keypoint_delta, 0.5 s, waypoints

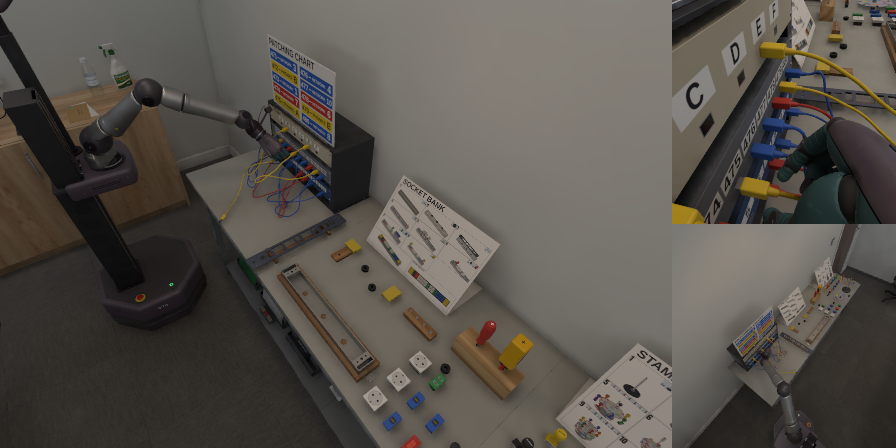R -191 904 1343, 51 80 32, 53 0 -85, 14, tips 13 27 124, 15 68 126, 6 43 70, -10 40 63, -22 40 56. Base. Camera 1842, 2 70 71, 100 -2 0

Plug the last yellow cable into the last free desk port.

R500502499504500493495500508t502505500i500492500m500500505r500500504l501500504 B500500500
